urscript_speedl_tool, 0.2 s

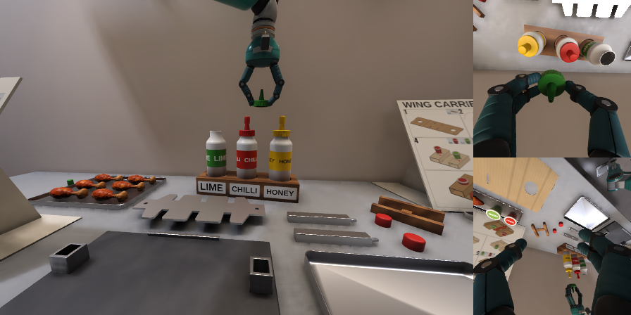R 418 -61 79, -23 89 39, -87 -1 -49, 82, tips 0 -50 145, 12 49 147, -12 49 147. L 69 -74 469, 2 100 10, -99 0 12, 34, tips 0 27 145, 12 -25 146, -12 -24 146. Base. Head 37 11. Camera 190, 0 19 98, 100 0 0

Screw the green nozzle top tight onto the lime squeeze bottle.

speedl(in_tool([0.000, 0.000, 0.000, 0.00, 0.00, 0.00]), a=5) # right
rq_move(89) # right
set_thumb([0.000, 0.000, 0.000]) # right
set_index([0.000, 0.000, 0.000]) # right
set_middle([0.000, 0.000, 0.000]) # right
speedl(in_tool([0.000, 0.000, 0.000, 0.00, 0.00, 0.00]), a=5) # left
rq_move(216) # left
set_thumb([0.000, 0.000, 0.000]) # left
set_index([0.000, 0.000, 0.000]) # left
set_middle([0.000, 0.000, 0.000]) # left
set_base([-0.092, 0.152, 0.05])
set_head([0.00, 0.00])
